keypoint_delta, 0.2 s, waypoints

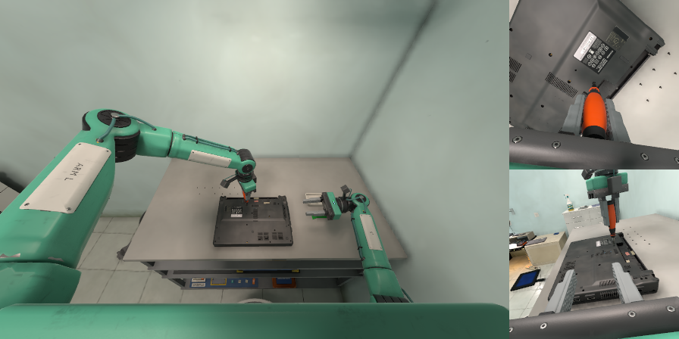R 227 639 391, -99 12 -1, -1 0 100, 50. L -39 633 452, 0 100 0, -44 0 90, 26. Base. Head 0 46. Camera 758, 0 72 69, 100 0 0

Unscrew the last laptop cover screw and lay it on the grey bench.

R500500501 L499505500506500470499500531 B500500500
